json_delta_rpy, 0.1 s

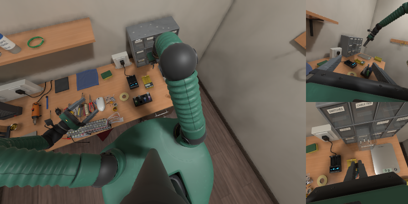R 603 -213 232, 41 4 -91, 8 -100 0, 12. L 411 267 255, 53 -84 -12, -85 -53 -3, 110. Base. Camera 85 -22 839, 34 -13 -93, -35 -94 0

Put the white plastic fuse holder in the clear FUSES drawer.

{"right": {"position": {"x": 0.1, "y": -1.0, "z": -0.3}, "grip": 0.00}, "left": {"position": {"x": 0.1, "y": -1.1, "z": 0.3}, "rotation": {"roll": 0.2, "pitch": 0.0, "yaw": 0.0}}, "base": {"forward": 1.1, "left": -14.5, "turn_left": 0.0}}
